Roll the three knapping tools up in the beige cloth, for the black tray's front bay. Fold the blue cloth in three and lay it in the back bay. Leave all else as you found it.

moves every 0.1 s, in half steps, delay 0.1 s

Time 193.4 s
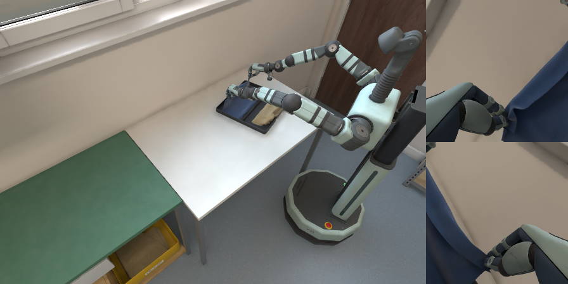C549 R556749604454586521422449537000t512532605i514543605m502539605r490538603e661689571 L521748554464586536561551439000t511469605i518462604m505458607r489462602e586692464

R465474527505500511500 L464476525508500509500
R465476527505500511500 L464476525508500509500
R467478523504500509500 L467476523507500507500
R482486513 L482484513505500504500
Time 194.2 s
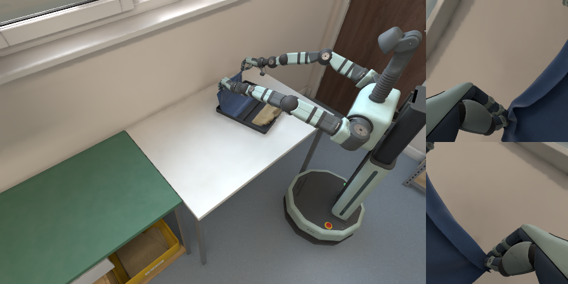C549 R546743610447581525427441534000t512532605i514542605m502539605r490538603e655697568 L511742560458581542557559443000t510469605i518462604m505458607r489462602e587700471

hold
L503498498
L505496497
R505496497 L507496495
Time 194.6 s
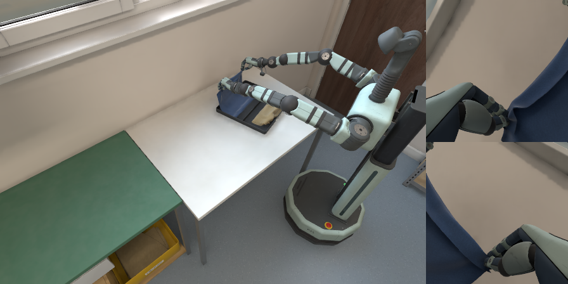C549 R546743610447581525427441534000t512532605i514542605m502539605r490538603e655697568 L511742560459581542557559443000t510469605i518462604m505458607r489462602e587699471

hold
hold
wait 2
R511524492499500498500 L511522492499500498500
R521548485498500494500 L521546485495500496500
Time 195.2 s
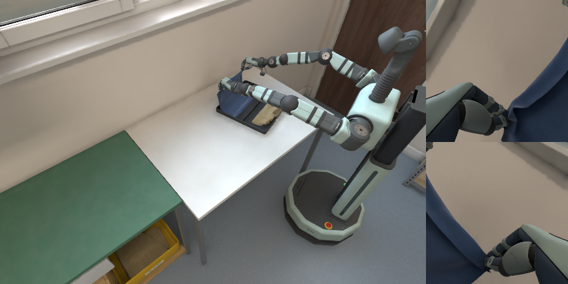C549 R547743610447581525427441534000t512532605i514542605m502539605r490538603e655697568 L512742560459581542557559443000t511469605i518462604m505458607r489462602e587699470

R531550478496500491500 L532552476492500491500
R543542470494500487500 L542544469490500490500e490488478
R551536465494500485500 L551534465488500489500e489482471
R553532461493500483500e521478512 L554530462486500488500
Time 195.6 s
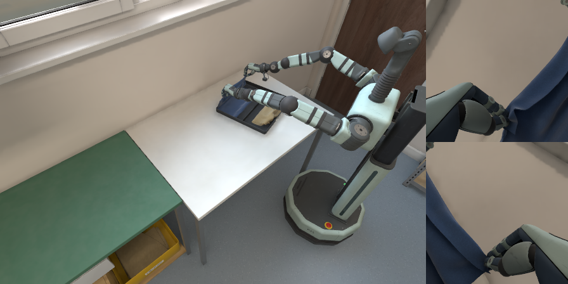C549 R555755605454586521422449536000t512532605i514543605m502539605r490538603e659693571 L519754555464586536561551439000t511469605i518462604m505458607r489462602e585696464

R553530463492500481500 L553530463486500488500
R551530465493500483500 L551532465486500488500
R549530466491500484500 L549530466486500488500
R546530468491500484500 L546528468488500486500
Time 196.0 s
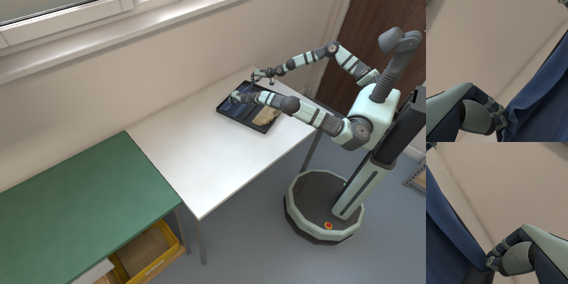C549 R566762597465592516416461539000t512532605i514543605m502539605r490538603e664687573 L531761547472592527565539435000t511469605i518462604m505458607r489462602e584691459

R533532477494500487500 L533532477489500488500
R517534486495500489500 L518534487490500490500
R504536495495500489500 L505536497492500491500
R495532503495500489500 L495532503493500493500
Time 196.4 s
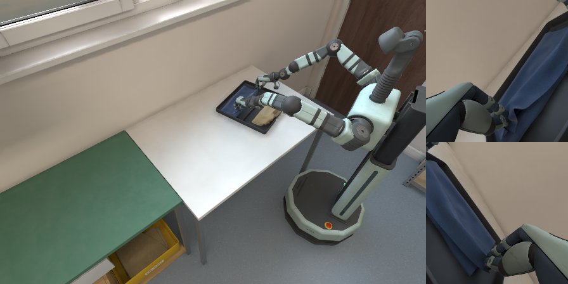C549 R572769592474596512413472541000t512532605i514543605m502539605r490538603e663688573 L537768542480596520568528432000t511469605i518462604m505458607r489462602e584692460

R495518503 L495518503495500496500
hold
hold
hold
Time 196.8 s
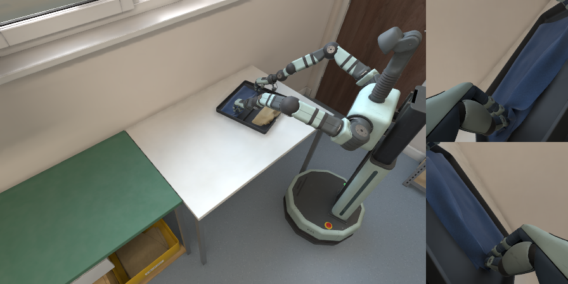C549 R571773593478597510412476541000t512532605i514543605m502539605r490538603e662690572 L536772543483597517569524432000t511469605i518462604m505458607r489462602e584693462

hold
hold
L500500500
R500498500 L500500500
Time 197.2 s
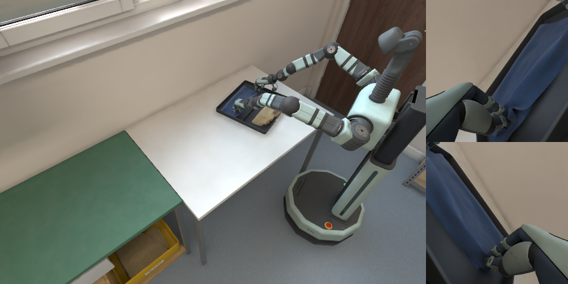C549 R571773593478597510412476541000t512532605i514543605m502539605r490538603e662690572 L536772543483597517569524432000t511469605i518462604m505458607r489462602e584693462

hold
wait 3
Rt502517493i502488495m501498498r500502500 Lt504483494i499507497m499506497r500498500
R502496499t501505497i503499499m500507500r500507500 L502496499t503495498i500495501m499495499r500493500
Rt501490500i503514501m501519501r499519500 L502494499t502509499i500483502m499487499r500481501
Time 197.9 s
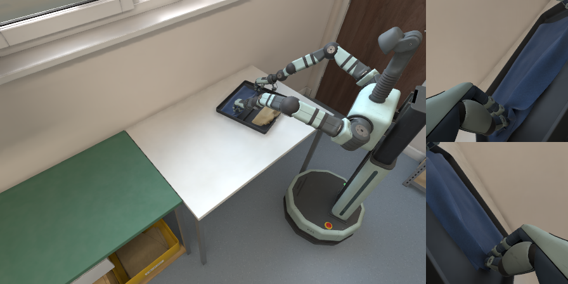C549 R571773593478597510412476541000t512532605i515543605m502539605r490539602e661690572 L536772543483597517569524432000t511469605i518461604m504458607r489461602e584694462

R502496499t500485500i502518500m500518501r499520500 Lt502514500i500479502m500481499r500482500
R502494499t500483500i501519499m501513500r500516500 L502496499t502516500i499479499m500484499
Rt500490500i500510499m501509500r501509500 L502496499t501510501i499488499r501492499
R502496499t500497500 Lt500504500r500494500
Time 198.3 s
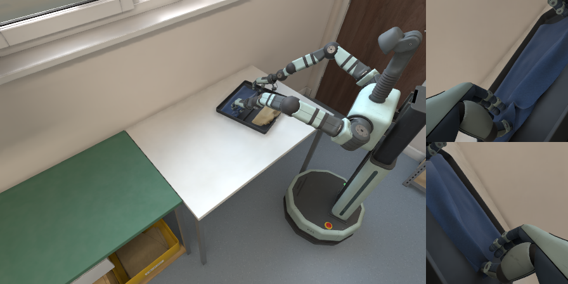C549 R571772593478597510412476541028t513518605i518560605m503557605r489559603e662690572 L536772543483597517569524432028t513481604i518441606m504440605r489443602e584693462

R502494499 L502494499i500499500m500499500r500496500
R502488499m500501500 L502488499
R503482498 L503482498
R504474499 L502474496
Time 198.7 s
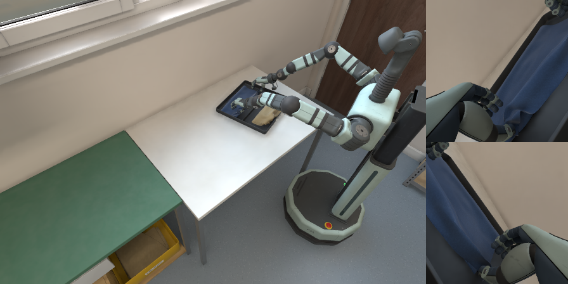C549 R571771593478597510412476541032t513517605i518562605m504562605r490562603e662689572 L536770543483597517569524432033t513483605i518438605m504438605r489438602e585692461

R502466499 L500464497
R502458499 L502458499
R503458498 L502458499
R503472498 L502472499
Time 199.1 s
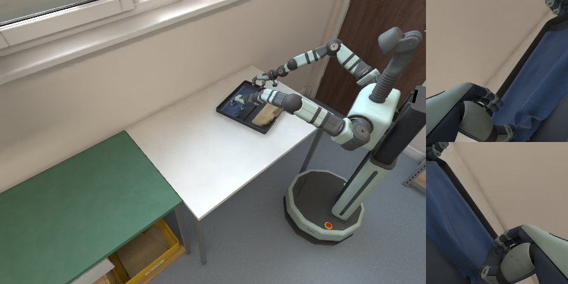C549 R571763593478597510412475541032t513517605i518562605m504562605r490562603e664684571 L536762543483597517569524432033t513483604i518438605m504438605r489438602e586687460

hold
hold
L502500499
hold
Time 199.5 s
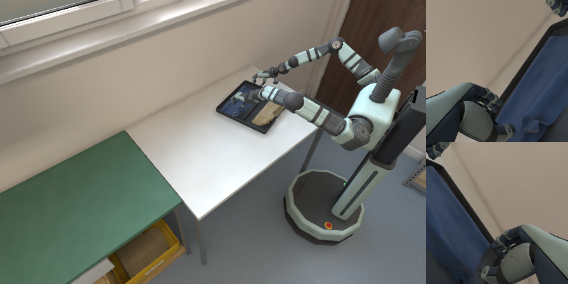C549 R571761593478597510412476541032t513517605i518562605m504562605r490562603e664683571 L536760543483597517569524432033t513483604i518438605m504438605r489438602e586686460

hold
L503498498
R503498498 L503498498
hold
hold
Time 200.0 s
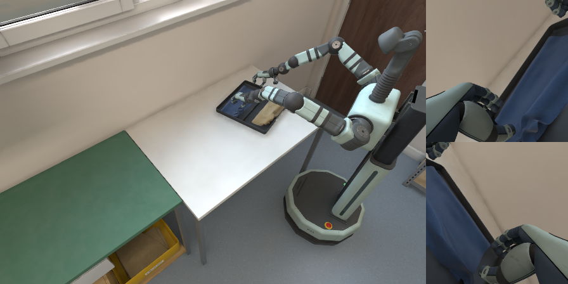C549 R571761593478597510412476541032t513517605i518562605m504562605r490562603e664683571 L536760543483597517569524432033t513483604i518438605m504438605r489438602e586686460

R513464494 L510464490
R525434490502498499500 L518434480500502500500
R551436486499494496500e547454508 L528436453496506498500
R575458489499488491500e564462521 L533456428492510496500e500462430
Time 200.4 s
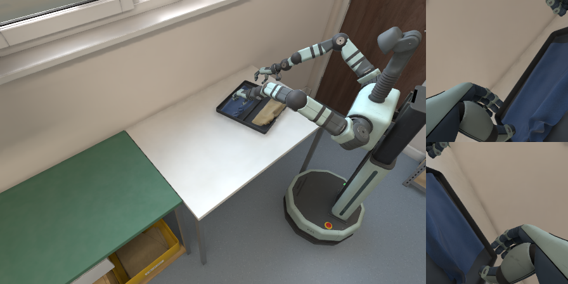C549 R577751591479597510411477539032t513517605i518562605m504562605r490562603e671675572 L539750538484597516568523430033t513483604i518438605m504438605r489438602e588678453

R585472492498486490500 L536472419491514494500
R589480494498486490500 L535480414491516494500
R590482493498484490500 L534482413491516494500
R592482492496484488500 L536482412490514492500
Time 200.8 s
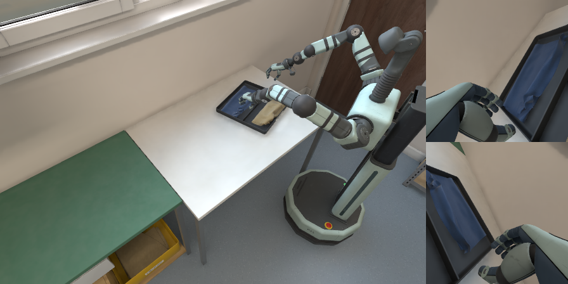C549 R596746589485599506406484529032t513517605i518562605m504562605r490562603e689667576 L547745519489599512560516422033t513483604i518438605m504438605r489438602e589671433

R593482494496484488500 L538482410490514492500
R593482494498484490500 L536482412490516492500
R590482493498484490500 L536482412490516492500
R590482493498486487500 L536482412491514494500e523508418
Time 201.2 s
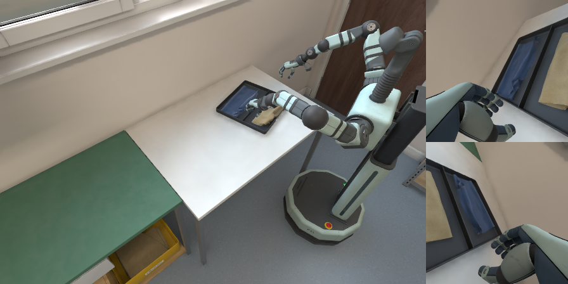C549 R617742588493600502402492517032t513517605i518562605m504562605r490562603e708664577 L556741500496600506551507414033t513483604i518438605m504438605r489438602e594669414

R593482494498486487500 L536482412491514494500e524514420
R586484494498486490500 L532484417491514494500e527514430
R553490495498492494500 L521490449492508496500e517508461
L506496484496502498500e504502492
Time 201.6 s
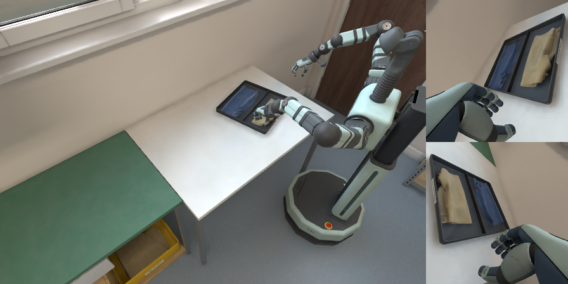C549 R634739586499600500400499508032t513517605i518562605m504562605r490562603e723664576 L563738484500600501543501410033t513483604i518438605m504438605r489438602e599672399

R500502503
R498502501499500498500 L498502501
hold
hold
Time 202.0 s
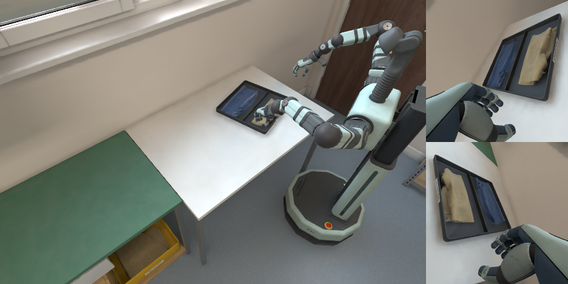C549 R633740586500600500400500508032t513517605i518562605m504562605r490562603e723664576 L562739484500600500543500410033t513483604i518438605m504438605r489438602e599672399

hold
hold
R501500502 L498500501
R501498502
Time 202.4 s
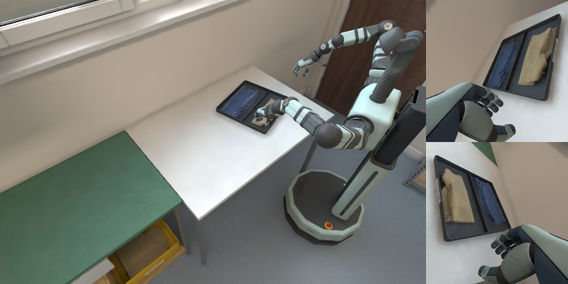C549 R633740586500600500400500508032t513517605i518562605m504562605r490562603e723664576 L562739484500600500543500410033t513483604i518438605m504438605r489438602e599672399

R501498502
hold
hold
hold
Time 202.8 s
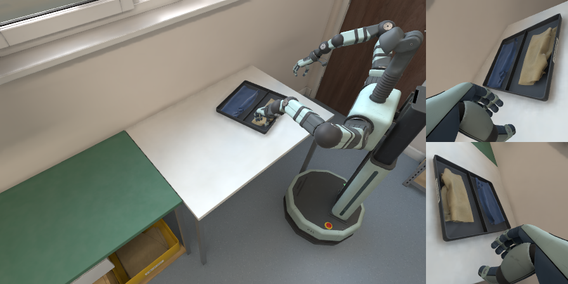C549 R633739587500600500400500508032t513517605i518562605m504562605r490562603e723664576 L562739484500600500543500410033t513483604i518438605m504438605r489438602e599672399

hold
hold
hold
hold
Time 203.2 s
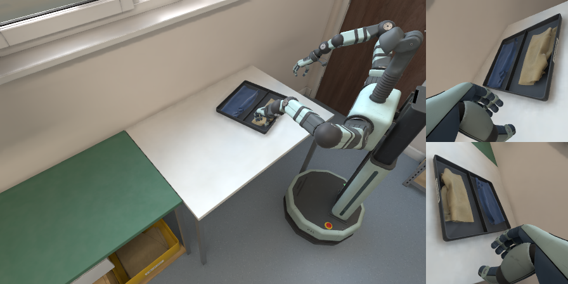C549 R633739587500600500400500508032t513517605i518562605m504562605r490562603e723664576 L562739484500600500543500410033t513483604i518438605m504438605r489438602e599672399

hold
hold
hold
hold
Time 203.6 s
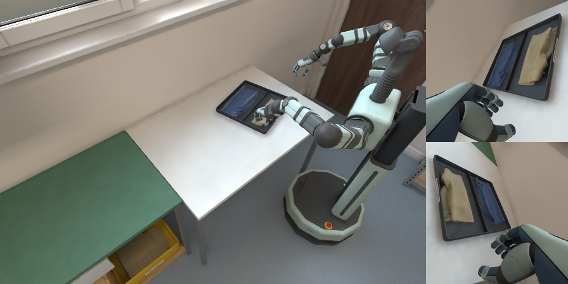C549 R633739587500600500400500508032t513517605i518562605m504562605r490562603e723664576 L562739484500600500543500410033t513483604i518438605m504438605r489438602e599672399

done
